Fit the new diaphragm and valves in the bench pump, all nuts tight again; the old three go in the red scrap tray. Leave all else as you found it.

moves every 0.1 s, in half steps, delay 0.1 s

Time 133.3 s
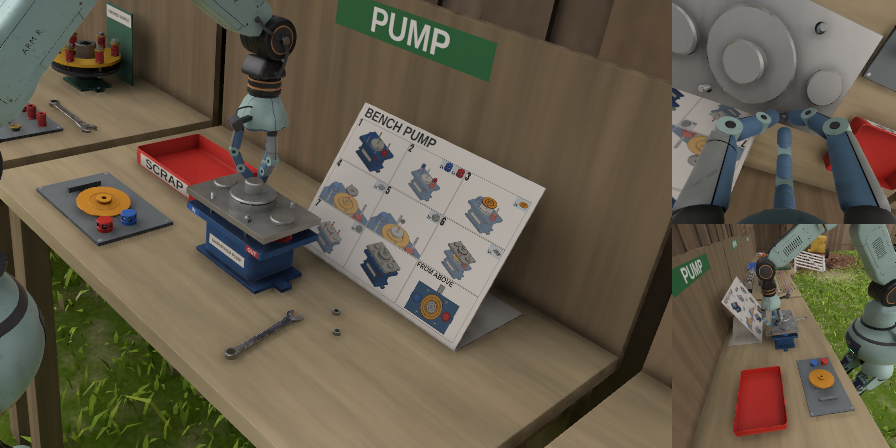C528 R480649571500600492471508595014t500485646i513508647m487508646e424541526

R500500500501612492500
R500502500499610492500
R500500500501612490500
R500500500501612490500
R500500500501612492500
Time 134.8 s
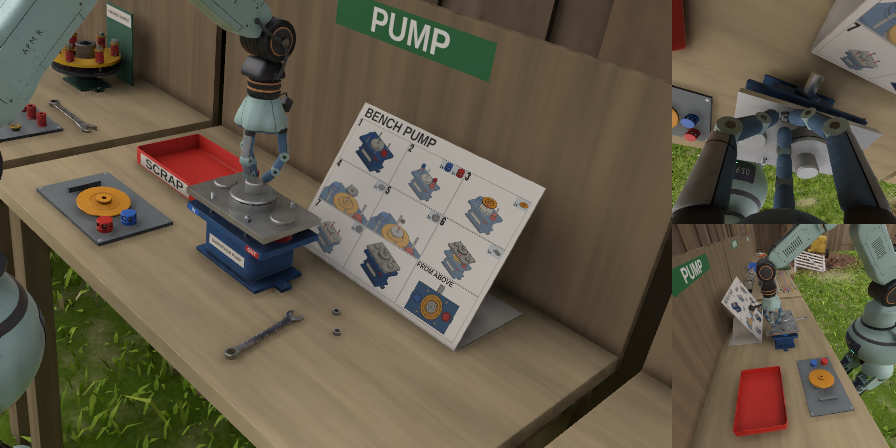C528 R480650571500600492530492405014t500485646i513508647m487508646e424542526

R500512500500552496500
R500508500500526498500
hold
hold
R500502498500492500500t500504500m504497500
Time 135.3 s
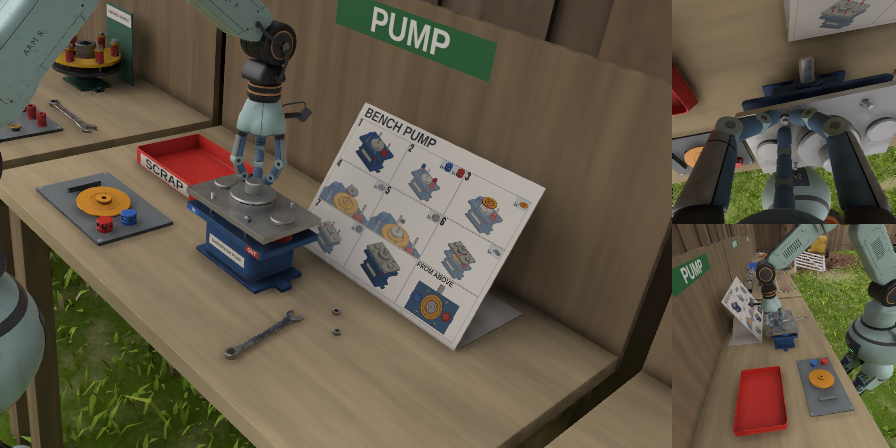C528 R480651571500600491505491401014t500485646i513508647m487508646e425542527

R500502498500482500500
R500502500500472502500
R500502500498460504500t500499500i499499500m501500500
R500502500499432506500t500502498i495497497m505497497
R500504500499402508500t500504498i494496497m506497496
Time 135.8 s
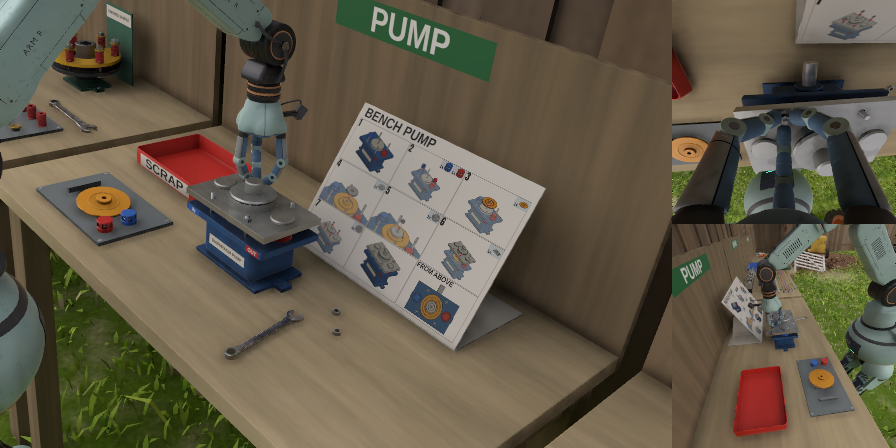C528 R480651571500600491531492405011t500488646i513508647m489506647e425542527

R500502500499388510500
R500500500499388510500t500503499i496496498m506499497
R500502500499388510500m506500498
R500504500499388510500m504501499
R500504500499388510500i497496498m503502500
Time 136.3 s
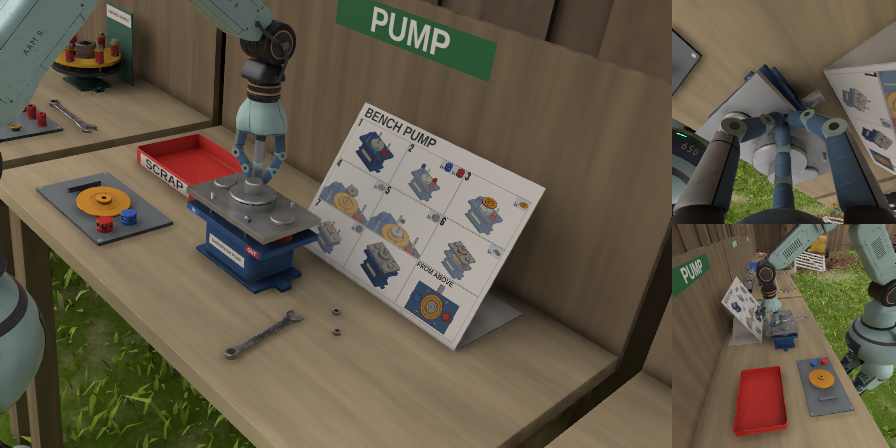C528 R480651571500600491597498477006t500490645i510508646m492504644e425542527

R500504502499388510500i498495498
R500504502501388510500
R500504502501388510500
R498506500499390510500i498498499m504502499
R498506500499388510500
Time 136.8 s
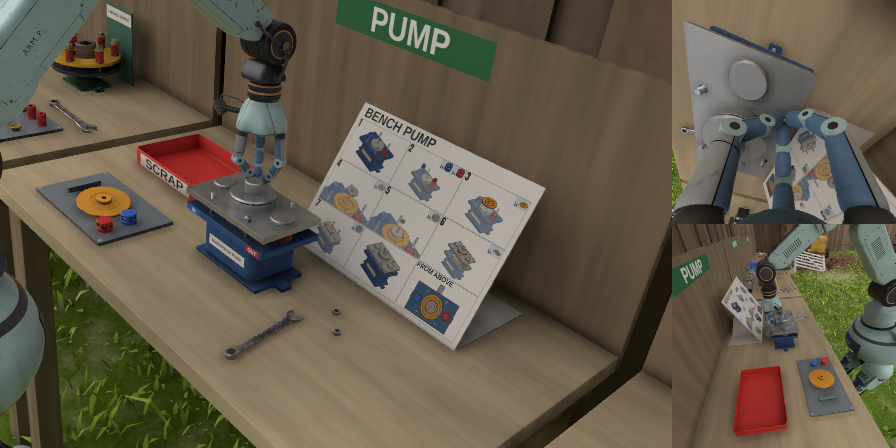C528 R480651571500600492569506572004t500490645i510505645m491503645e425542527

R498506502499386510500
R498506502499388510500i498500499m504500499
R498506500499390510500
R498506500499388510500
R496506500499386510500
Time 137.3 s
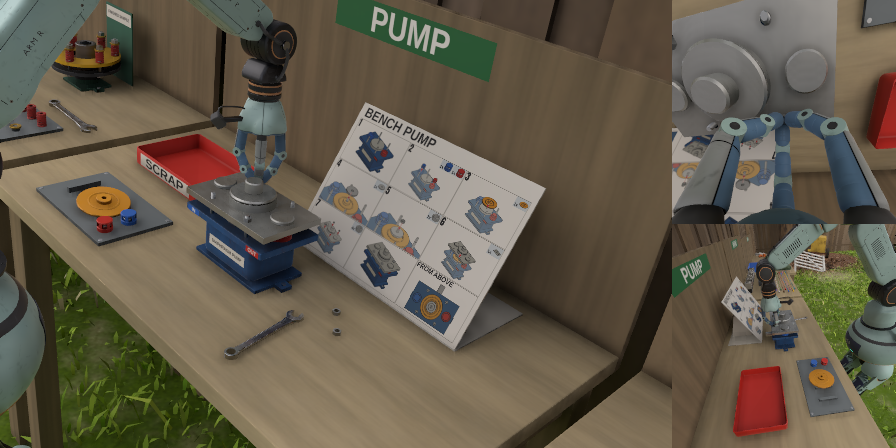C528 R480651571500600492472508596003t500491645i509505644m491503644e425542527

R496506500499388510500
R498506498499388510500
R498506498499388508500i499500500
R498506498499388508500
R498506498497388510500
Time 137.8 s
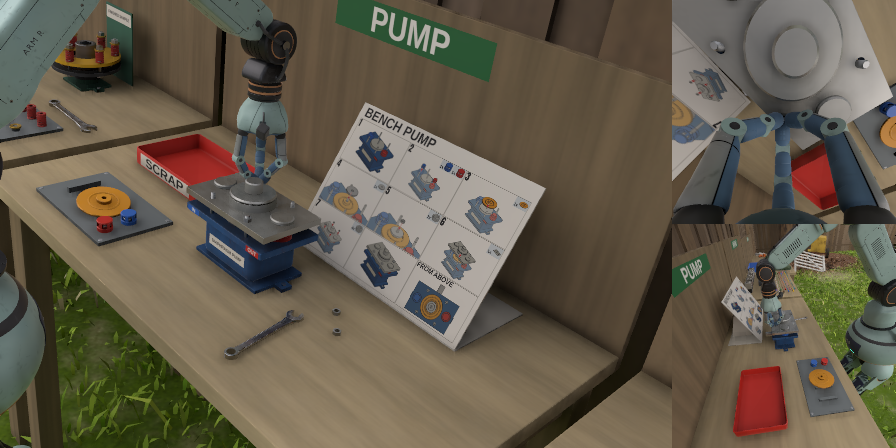C528 R480651571500600492401501513003t500491645i509505644m492503644e424542527

R498506498497388510500
R498506498499394510500
R498506498499434506500
R500506498498476502500
hold
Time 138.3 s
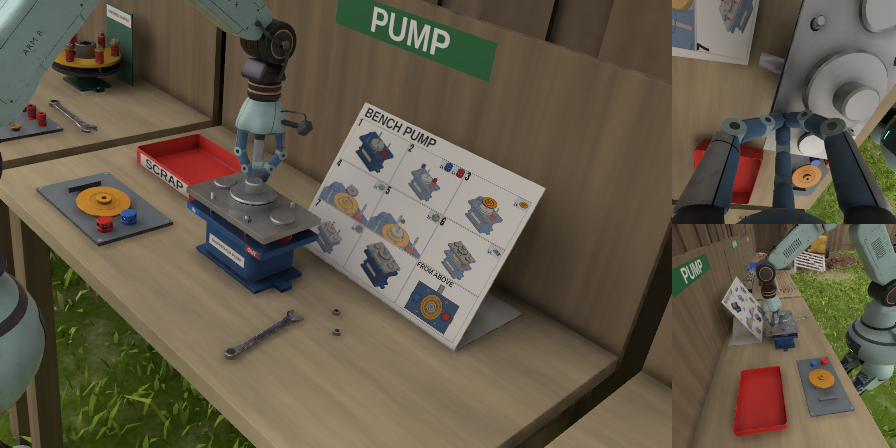C528 R480651571500600491416495446002t500491645i509505644m492503644e424542527

hold
R500500500500508500500m502500500
R500494500500522498500t500499500i500500501m500501500
R500494500502556496500t500496502i503502502m496503502
R498494500501592492500t500494502i505503502m494504502
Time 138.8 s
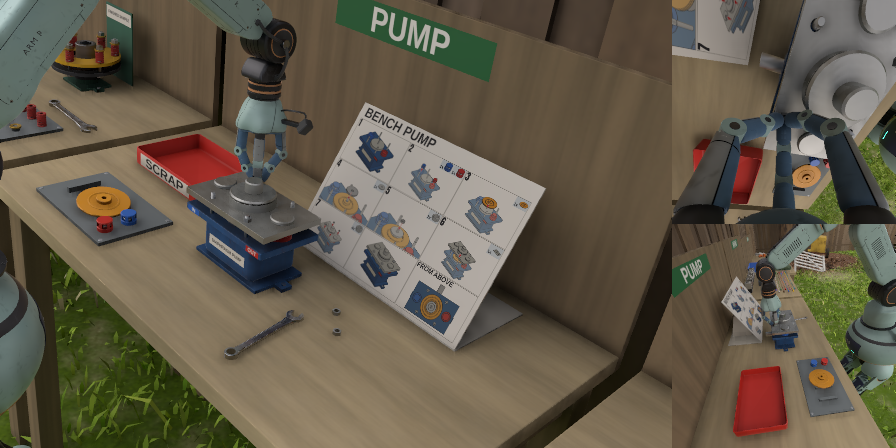C528 R480650571500600492407497463004t500490645i509505645m492504645e424542526

R500496500501608492500
R500496500501612492500
R500498500499610492500
R500498500499612490500
R500500500501612490500
